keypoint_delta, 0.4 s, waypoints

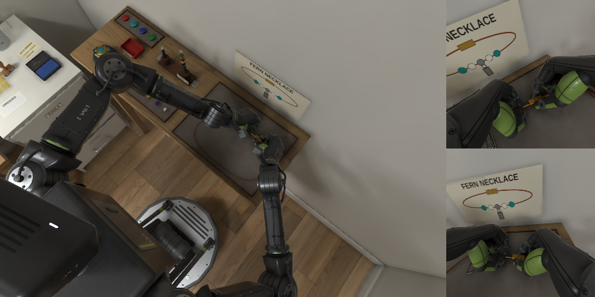R 122 877 317, -44 70 56, 79 0 61, 0, tips 16 36 124, 16 57 126, 7 45 62, -10 43 56, -22 42 51. L 95 892 346, 21 95 -24, -73 -1 -68, 0, tips 18 -38 106, 19 -52 107, 7 -45 63, -10 -43 56, -22 -42 51. Base. Camera 1795, -1 95 30, 100 1 0

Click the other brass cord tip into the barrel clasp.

R500502500503497504495497499t502522491i505476489r500500500l500500501 L504500496t502490495i502509494m500501500r500501501l501500501 B500500500
